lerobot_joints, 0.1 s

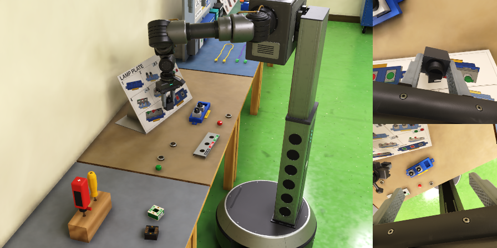R joints 149 1 -132 106 -35 48 -155, 452 -50 502, 0 0 -100, -14 -99 0, 110. L joints 89 29 -124 103 -57 -8 -46, 478 241 114, 0 1 -100, 46 89 1, 39. Torso joints 887. Base. Camera -379 1968 1166, 35 -78 -52, -92 -40 0
{"right_j1.pos": 149.5, "right_j2.pos": 0.6, "right_j3.pos": -131.8, "right_j4.pos": 105.8, "right_j5.pos": -34.5, "right_j6.pos": 47.5, "right_j7.pos": -154.8, "right_grip.pos": 100, "left_j1.pos": 89.2, "left_j2.pos": 29.0, "left_j3.pos": -123.7, "left_j4.pos": 102.5, "left_j5.pos": -57.0, "left_j6.pos": -7.8, "left_j7.pos": -46.0, "left_grip.pos": 35, "t1.pos": 887.2, "forward.pos": 0.0, "left.pos": 0.0, "turn_left.pos": 0.0}

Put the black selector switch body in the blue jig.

{"right_j1.pos": 149.6, "right_j2.pos": 0.7, "right_j3.pos": -131.7, "right_j4.pos": 105.9, "right_j5.pos": -34.6, "right_j6.pos": 47.6, "right_j7.pos": -154.9, "right_grip.pos": 100, "left_j1.pos": 89.0, "left_j2.pos": 21.2, "left_j3.pos": -123.3, "left_j4.pos": 105.0, "left_j5.pos": -57.8, "left_j6.pos": -9.1, "left_j7.pos": -51.6, "left_grip.pos": 27, "t1.pos": 886.3, "forward.pos": 0.2, "left.pos": 0.0, "turn_left.pos": 0.0}
